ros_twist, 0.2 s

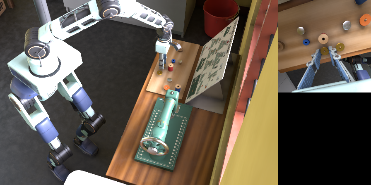R 347 493 39, 0 -1 -100, 36 -93 1, 29. Base. Camera 1134 -585 1547, -40 45 -80, 76 65 -2

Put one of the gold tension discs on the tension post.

twist: {linear: {x: 0.000, y: 0.000, z: 0.069}, angular: {x: 0.00, y: -0.02, z: 0.02}}
gripper: {position: 0.018}
cmd_vel: {linear: {x: 0.000, y: 0.000}, angular: {z: 0.00}}
